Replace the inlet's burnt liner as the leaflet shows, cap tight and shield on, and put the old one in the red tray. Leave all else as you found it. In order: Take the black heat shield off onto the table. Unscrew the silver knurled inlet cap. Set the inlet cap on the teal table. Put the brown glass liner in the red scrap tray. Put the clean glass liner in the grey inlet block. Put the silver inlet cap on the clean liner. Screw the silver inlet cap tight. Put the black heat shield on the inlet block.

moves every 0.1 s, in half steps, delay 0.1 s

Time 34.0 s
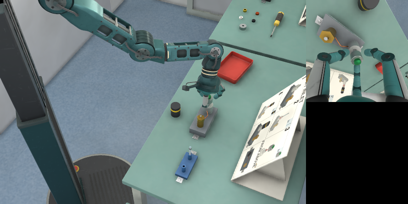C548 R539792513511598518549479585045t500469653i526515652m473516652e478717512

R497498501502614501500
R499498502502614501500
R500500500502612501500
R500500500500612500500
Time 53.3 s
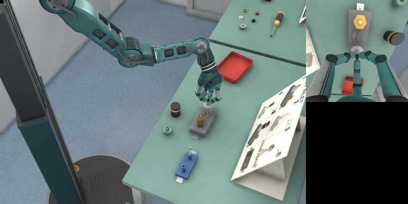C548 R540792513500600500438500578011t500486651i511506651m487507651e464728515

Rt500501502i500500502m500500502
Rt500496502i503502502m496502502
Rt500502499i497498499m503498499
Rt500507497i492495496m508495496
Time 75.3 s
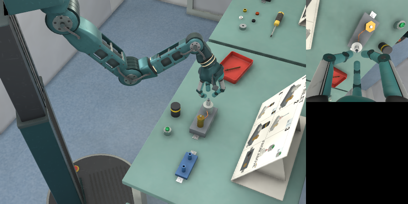C548 R539782513500600500410500545025t500480652i518511652m482510652e463749512

R500460500e497460501
R500458500e499460502
R500462500e497460501
R500460500e499458502
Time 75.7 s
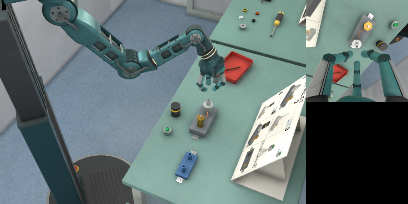C548 R539772513500600500410500545025t500480652i518511652m482510652e463738512

R500460500e497458501
R500468500e496460500
R500484500e496474500
hold
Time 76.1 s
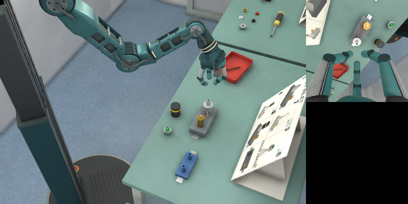C548 R539765513500600500410500545025t500480652i518511652m482510652e462730512

hold
hold
hold
R488504493500502500500t500498500i501501500m498501500
R471514486501506503500t500492500i506503500m493504500
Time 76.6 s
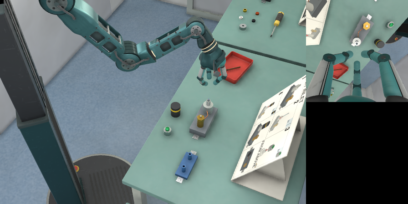C548 R539765513500600500410500545025t500479652i518511652m482510652e461731512

R448528473504508506500t500490500i508505500m491505500
R429538463506512507500
R417546456507514509500
R411550453506514511500
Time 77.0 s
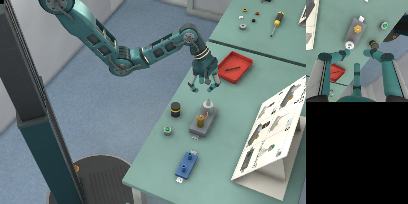C548 R529771508497600503413496550042t500470652i525514652m475515652e454735509

R413552454506514511500
R417554456506514511500
R428562460507512509500
R436570466505510509500
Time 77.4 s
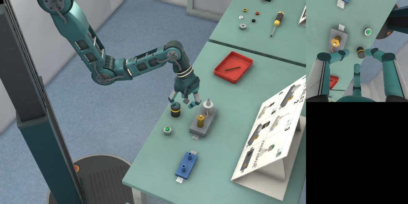C548 R511782499490599509420487558045t500469652i527515652m473515652e439741505

R447578472503508508500
R460578477502506505500
R472562484500504504500
R482538491
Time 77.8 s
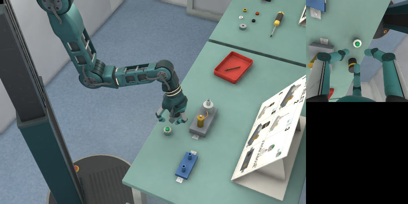C548 R498799492485598513425480563045t500469652i527515652m473515652e428743504

R491518494500502500500
R496506499
hold
hold
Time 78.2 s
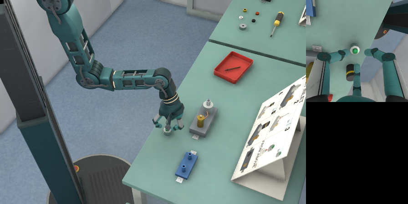C548 R497803491485598514425479563045t500469652i527515652m473515652e427743504

R500504500
R500510500
R500520500
R500530500
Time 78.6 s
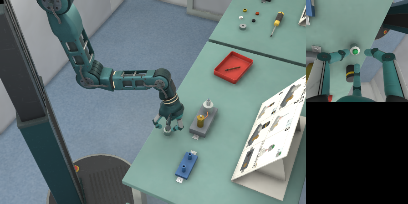C548 R496804491485598513425480563045t500469652i527515652m473515652e427743504

R500538500
R500538500
R500530500
R500520500
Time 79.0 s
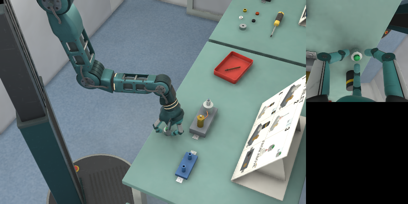C548 R496812491484598514425479563045t500469652i527515652m473515652e427743504

R500510500
hold
R500500500
hold
Rt500502500i498499500m502499500
Rt500504500i496498500m504498500
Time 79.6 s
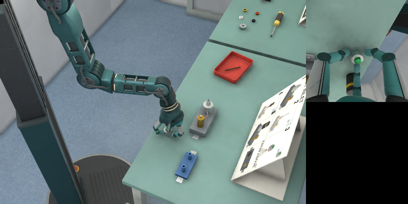C548 R497814491485598513425480563045t500469652i527515652m473515652e428743504

Rt500504500
Rt500504500i496498500m504498500
Rt500504500i496498500m504498500
Rt500504500i496498500m504498500
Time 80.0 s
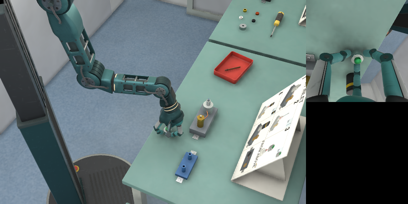C548 R496814491485598513425480563034t500475652i522513652m478513652e428743504

Rt500504500i496498500m504498500
Rt500504500i496498500m504498500
Rt500501500i499500500m501499500
Rt500506497i492495496m508495496
Rt500512494i484491491m516491491
Rt500516492i480488488m520489488
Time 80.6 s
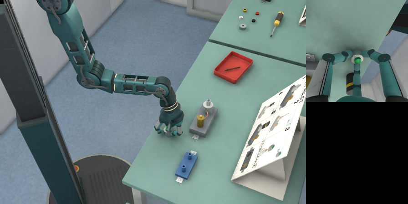C548 R497814491485598513425480563028t500477652i519511652m481511653e428743504

R500498500t500515493i481489489m519489489
R500490500i482489490m518489490
R500478500
R504456501498498499500
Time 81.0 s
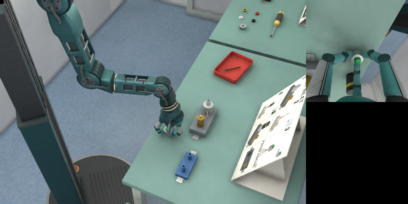C548 R497813491485598513425480563025t500479652i518510651m482510651e427743504

R507438505499496502500
R523424513499490502500
R539418520500486500500
R552416525500480500500
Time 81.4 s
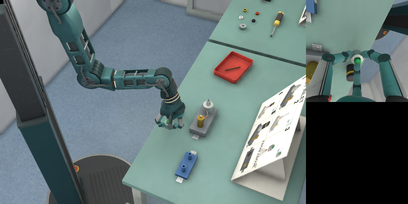C548 R500799493484598512422480560025t500479652i518510651m482510651e431743504

R559422530500478500500
R567440536500474500500
R577460540500470500500
R585480545500466500500
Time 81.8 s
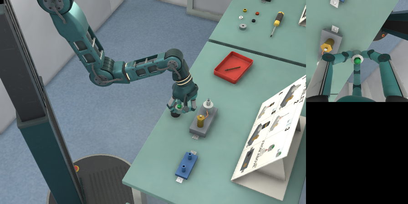C548 R513785500482598508413481545025t500479652i518510651m482510651e445739505

R593494548500464500500
R589502547502466501500
R580502541502470501500
R561504531500476500500
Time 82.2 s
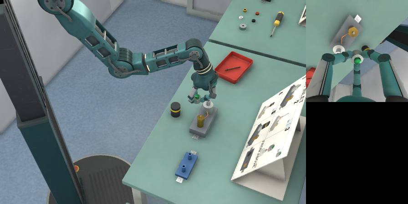C548 R531784509479598504405479522025t500479652i518510651m482510651e463730508

R541506521501484498500
R522506511501492498500
R510504506501496498500
R506502502
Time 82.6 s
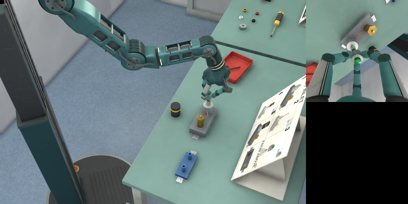C548 R539785513479598502403479512025t500479652i518510651m482510651e468726510

R502500501
hold
hold
R500502500501500498500
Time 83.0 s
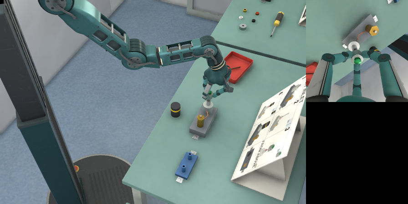C548 R540785514479598502403479511025t500479652i518510651m482510651e468726510

R500504500500500496500
R498508499499500491500
R498512499498500488500
R498518499499500491500
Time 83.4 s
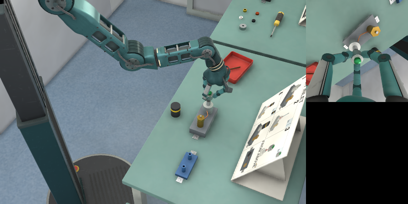C548 R540786513484599502402484511025t500479652i518510651m482510651e467727510

R500520500
R498518499501500498500
R500512500
R500508500
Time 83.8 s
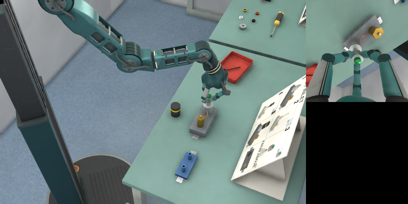C548 R540790513487599502402487511025t500479652i518510651m482510651e464729509

R500504500
hold
hold
R500502500500522500500t500522488i474484483m526485483
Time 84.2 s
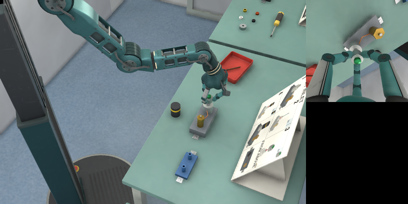C548 R540791513487599502401487511025t500479652i518510651m482510651e464729509

R501502498500550500500t500524487i471483481m529483481
R499502497501576503500i471482480m529483480
R499502497501596503500t500524487m529483480
R499502497501606503500
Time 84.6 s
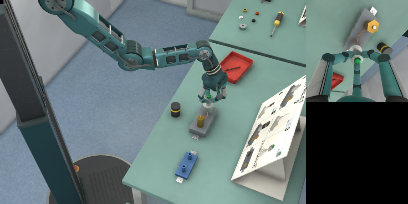C548 R540791513488599508414486550024t500479651i518510651m482510651e465728511

R498502499501608503500
R496500499502606501500
R496500499502606501500
R496502499502608501500
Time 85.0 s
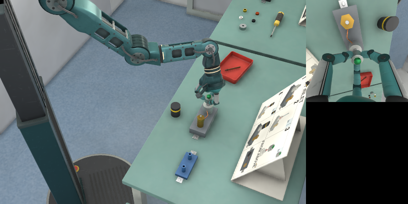C548 R539791513497599515474484595024t500479651i518510651m482510651e471724513

R496500500502608501500
R496500500502606501500
R497500501502606501500
R497500501502606501500
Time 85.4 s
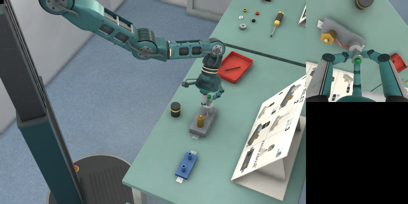C548 R539791513511599513557483580024t500480651i518510651m482510651e479716513

R497500503502606501500
R497500503500606500500
R497500503500606500500
R499500504503606499500
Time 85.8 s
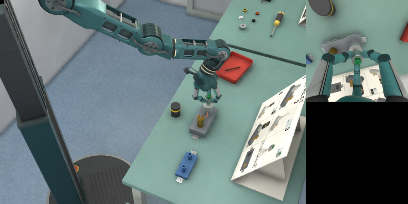C548 R539791513517599503595483526024t500480651i518510651m482510651e483711511

R499500504503606499500
R499500504501608498500
R500500504501608498500
R501500503501608498500
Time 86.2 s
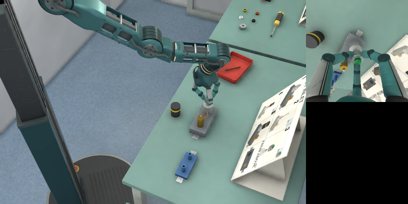C548 R539791514513598489581483444024t500480651i518510651m482510651e482713508

R501500503501606498500
R501500503501606496500
R502500501501608496500
R502500501501608498500
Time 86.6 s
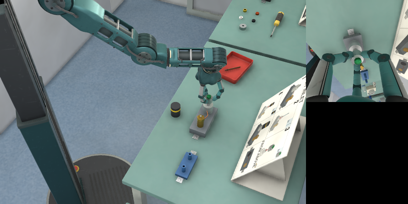C548 R539791514502599483518483403024t500480651i518510651m482510651e476719506

R502500501499606497500
R502500501499608497500
R503500499499608497500
R503500499499608497500
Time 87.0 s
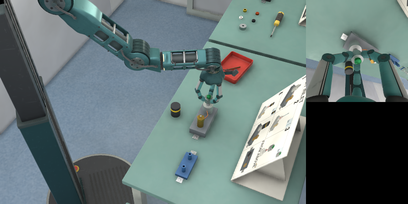C548 R540791514490598485452483414024t500480651i518510651m482510651e472724506

R501500498497604497500
R501500498497590497500
R501500498497570497500
R500500500499540497500
